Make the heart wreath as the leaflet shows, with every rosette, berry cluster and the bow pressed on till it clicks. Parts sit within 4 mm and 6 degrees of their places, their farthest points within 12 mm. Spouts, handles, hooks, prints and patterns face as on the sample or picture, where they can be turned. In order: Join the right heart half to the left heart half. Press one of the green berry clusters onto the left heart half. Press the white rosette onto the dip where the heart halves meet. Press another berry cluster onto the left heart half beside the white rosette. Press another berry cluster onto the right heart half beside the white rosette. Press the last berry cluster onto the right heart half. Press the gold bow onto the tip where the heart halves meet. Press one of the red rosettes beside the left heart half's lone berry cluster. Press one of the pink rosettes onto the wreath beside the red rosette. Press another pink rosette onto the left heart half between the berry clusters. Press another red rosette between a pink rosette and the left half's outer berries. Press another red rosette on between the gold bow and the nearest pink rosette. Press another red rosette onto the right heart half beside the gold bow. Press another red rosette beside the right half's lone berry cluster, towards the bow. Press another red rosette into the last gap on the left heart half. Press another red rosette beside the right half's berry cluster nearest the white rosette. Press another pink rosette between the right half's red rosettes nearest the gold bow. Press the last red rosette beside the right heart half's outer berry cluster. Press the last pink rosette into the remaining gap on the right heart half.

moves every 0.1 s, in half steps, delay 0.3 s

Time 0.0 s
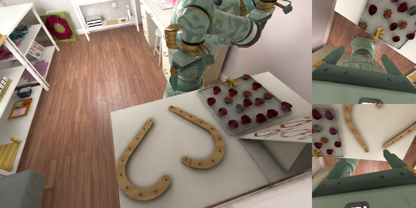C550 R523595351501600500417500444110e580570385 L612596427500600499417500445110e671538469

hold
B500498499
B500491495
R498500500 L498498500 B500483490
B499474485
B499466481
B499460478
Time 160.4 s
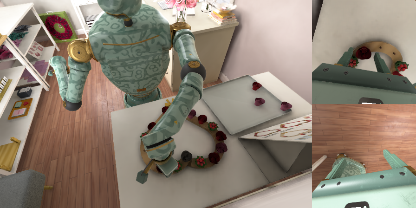C550 R336678452490598516450481585110e371655384 L496643291500600500437500578063e529589355

L593494559502498500500
L595498561
L593500561
L595502561502498501500
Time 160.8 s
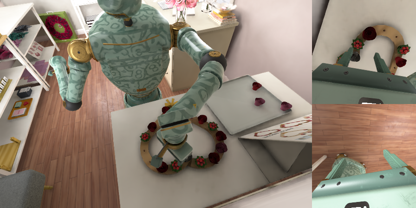C550 R336678452490598516450481584110e371655384 L510634299500600499437501578063e546583358

L595502561
L593500559
L593500559
L595500561502498500500
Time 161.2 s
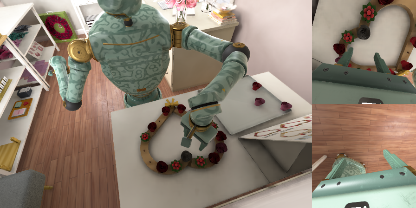C550 R336678452490598516450481585110e371655384 L530634311500600499436501577063e570582369

L595500561
L595500559502498500500
L595502559
L595502561
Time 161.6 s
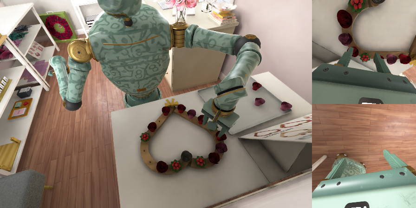C550 R336678452490598516450481585110e371655384 L551633324500600499435501576063e586583385

L593500559
L593498559502498500500
L593498559
L593500559500498500500
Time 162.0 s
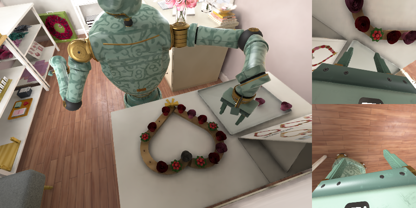C550 R336678452490598516450481585110e371655384 L572634337500600499435500576063e597585402

L593500557
L593500557
L593502557502498500500
L591504558
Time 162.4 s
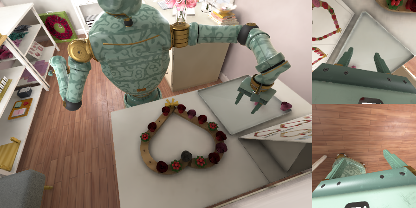C550 R336678452490598516450481585110e371655384 L593634349500600500434500575063e602587419

L578514551
L563524540
L542522527
L524516515500498498500
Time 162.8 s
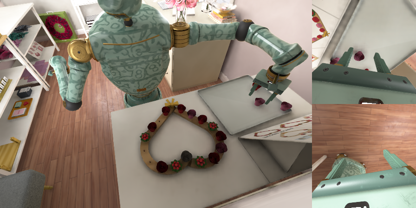C550 R336678452490598516450481585110e371655384 L613635362499600500433499574063e604588432

L510508506
hold
hold
hold
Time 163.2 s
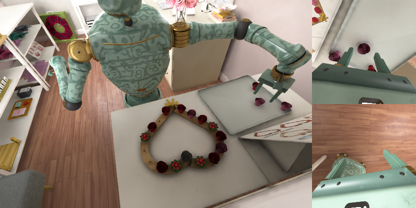C550 R336678452490598516450481585110e371655384 L621639366500600500433500574063e604589437

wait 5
L498520500
L499542502
L499546502
L499540502
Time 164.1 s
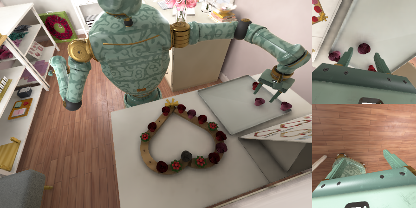C550 R336678452490598516450481585110e371655384 L621639367500600500433500574063e604589437

L500526500
L500514500498500500471
hold
hold
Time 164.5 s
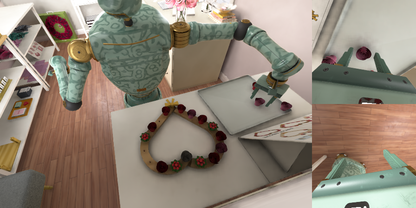C550 R336678452490598516450481584110e371655384 L621649367500600500433500574063e604591437

hold
L500486502
L500468500
L498442499
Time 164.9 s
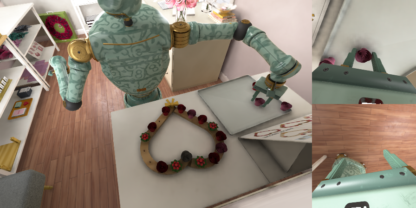C550 R336678452490598516450481585110e371655384 L621650367500600499433500574045e604591437

L491422498
L461426493
L427446487502502500500
L403472483
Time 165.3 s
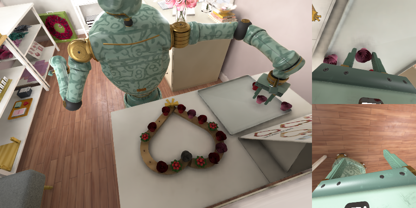C550 R336678452490598516450481584110e371655384 L621643367500600499433500574045e604590438

L392490479
L390498480e502494473
L390500480e502486467
L388500480e498488459
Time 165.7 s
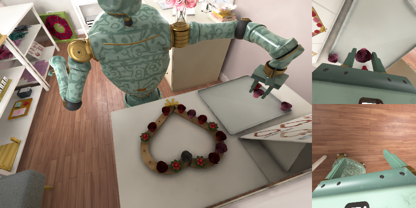C550 R336678452490598516450481584110e371655384 L607631364501600500433501574045e604589436

L388500480500502502500
L388502480
L388502480
L390500480
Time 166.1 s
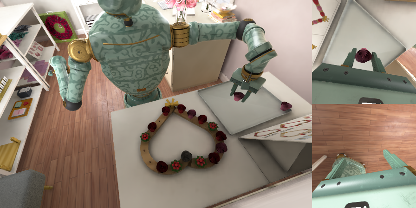C550 R336678452490598516450481584110e371655385 L583631360501600500433501574045e604587429

L390500480
L388500480
L388500482
L390500482
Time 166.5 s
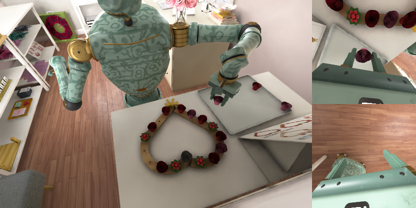C550 R336678452490598516450481584110e372655385 L559631356501600500434501575045e601585414

L390500480
L389500478499502502500
L390500480
L390500480
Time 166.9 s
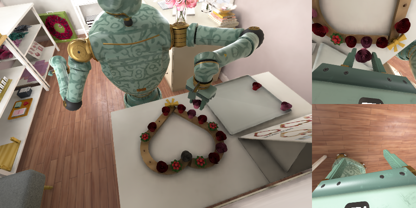C550 R336678452490598516450481584110e372655385 L535631352501600500434500575045e593581395

L392500481500500500500
L403504483
L420508487
L453516493
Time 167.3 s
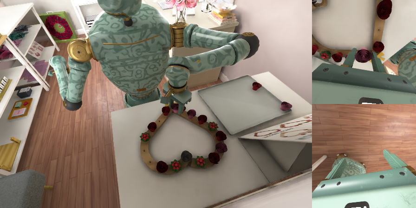C550 R336678452490598516450481584110e372655385 L511631347500600500434500575045e577577376

L481520497
L496514499
hold
hold
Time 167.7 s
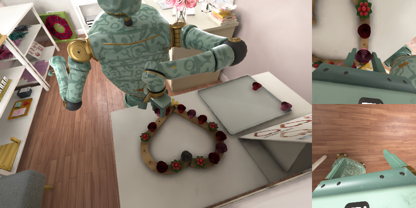C550 R336678452490598516450481584110e372655385 L494633345501600500434500576045e563576367

hold
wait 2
L502518501
L505536503
L503540503
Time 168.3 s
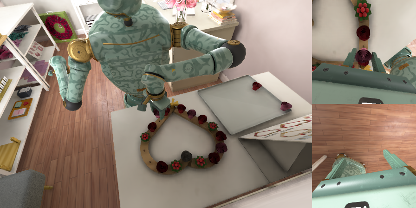C550 R336678452490598516450481584110e372655385 L494635344500600500434500576045e563578366

L500536502
L499528502
L500522500
L500522500
